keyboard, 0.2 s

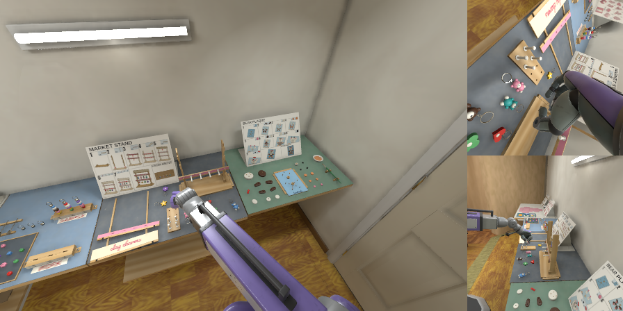R -234 777 518, 23 75 62, -96 29 1, 9, tips 17 27 104, 18 65 105, 7 36 86, -9 31 78, -18 32 69. Base. Camera 877, 0 67 74, 100 0 0

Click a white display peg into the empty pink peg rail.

> a14 f12 s13 k9 e10 j8 x3 thumb 0 2 0
